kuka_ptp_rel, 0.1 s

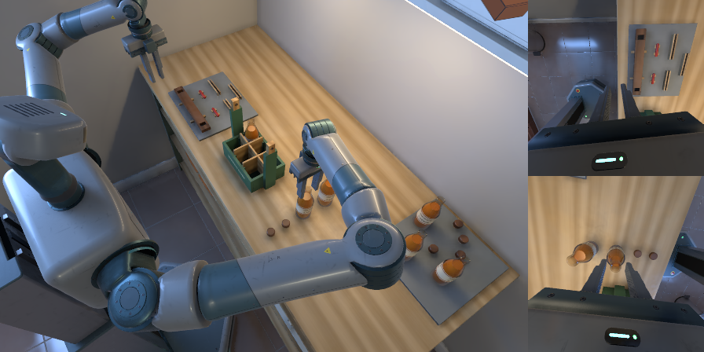R joints 107 34 -108 104 -79 79 -17, 596 -165 158, 0 -1 -100, -99 12 0, 45. L joints 101 80 -79 116 -79 108 -51, 448 482 258, 0 0 -100, 100 0 0, 24. Torso joints 726. Base. Camera 150 -495 1034, 35 43 -83, 78 -63 0

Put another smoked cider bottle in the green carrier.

; hold
